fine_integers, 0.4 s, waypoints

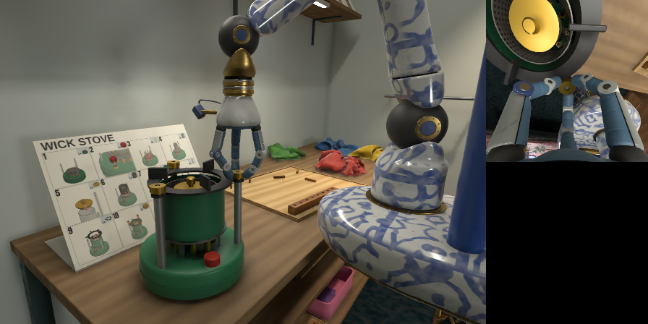R 322 268 223, 0 1 -100, -28 -96 -1, 21, tips 0 -19 146, 17 6 145, -16 11 146. Base. Camera -51 717 394, 60 -76 -25, -78 -63 1
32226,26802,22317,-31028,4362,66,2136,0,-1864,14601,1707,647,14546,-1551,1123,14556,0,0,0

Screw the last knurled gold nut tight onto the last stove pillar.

32247,26322,24958,-31011,4442,59,2740,0,-2315,14539,2068,859,14516,-1909,1339,14530,7,-1,0
